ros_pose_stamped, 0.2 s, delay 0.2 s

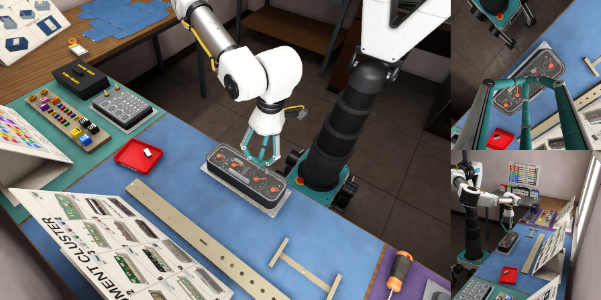R 422 -122 105, 0 0 -100, 96 27 0, 0, tips 0 -7 199, 5 2 200, -5 2 199. Base. Camera 811 62 684, -49 -38 -79, -62 78 0
pose: {position: {x: 0.4219, y: -0.1223, z: 0.1054}, orientation: {x: 0.603, y: 0.798, z: -0.001, w: 0.000}}
gripper: {position: 0.0000}
thumb: {thumb_x: 0.0000, thumb_y: -0.0071, thumb_z: 0.1987}
index: {index_x: 0.0051, index_y: 0.0021, index_z: 0.1995}
middle: {middle_x: -0.0046, middle_y: 0.0021, middle_z: 0.1992}
base: {forward: 0.0000, left: 0.0000, turn_left: 0.000}

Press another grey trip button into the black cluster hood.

pose: {position: {x: 0.4355, y: -0.1450, z: 0.1878}, orientation: {x: 0.602, y: 0.798, z: -0.001, w: 0.000}}
gripper: {position: 0.0606}
thumb: {thumb_x: 0.0000, thumb_y: -0.0365, thumb_z: 0.1998}
index: {index_x: 0.0315, index_y: 0.0175, index_z: 0.1999}
middle: {middle_x: -0.0316, middle_y: 0.0175, middle_z: 0.1996}
